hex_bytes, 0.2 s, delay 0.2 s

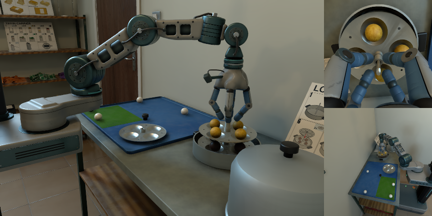R 226 280 836, 0 100 0, 33 0 94, 30, tips 0 -25 157, 25 0 158, 0 24 157, -24 0 157. Base. Camera 1243, 0 29 96, 100 -1 0

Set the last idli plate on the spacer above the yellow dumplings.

9BC85B75780F83C7D0CEF800800800800800800800800800800800800800800800
